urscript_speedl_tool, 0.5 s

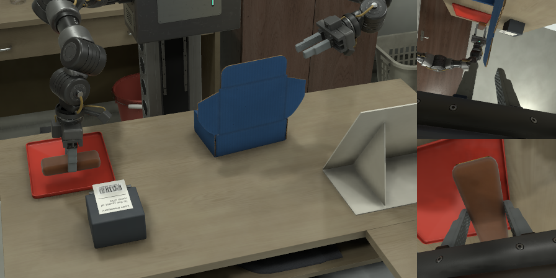R -350 976 1386, -10 99 -3, 28 0 -96, 54. L 245 774 1591, -88 31 -37, 38 0 -92, 30. Base. Camera 1045, 0 55 83, 100 0 0

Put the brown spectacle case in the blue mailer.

speedl(in_tool([0.198, -0.039, -0.067, 0.00, 0.00, -0.04]), a=5) # right
rq_move(138) # right
speedl(in_tool([0.000, 0.000, 0.000, 0.00, 0.00, 0.00]), a=5) # left
rq_move(186) # left
set_base([0.000, 0.000, 0.000])
